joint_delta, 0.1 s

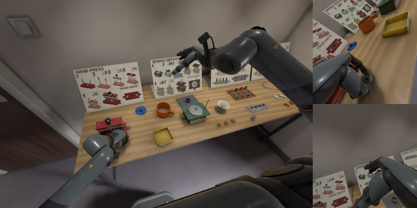R joints 10 78 13 123 -116 57 -94, 552 -224 417, 47 60 -64, 84 -53 12, 96, tips 17 -13 122, 29 106 123, 6 107 125, -18 107 121. L joints 3 40 -43 121 18 -56 21, 451 94 18, 0 -1 -100, -82 57 -1, 10, tips 17 -28 123, 25 -65 125, 6 -45 63, -14 -43 56. Torso joints 702. Base. Head -14 47. Camera 128 -20 656, 66 -17 -73, -25 -97 0

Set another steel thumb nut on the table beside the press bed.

L500500500500499501500490t501495499i499506498m500500501r500500501 B500500500 E501500
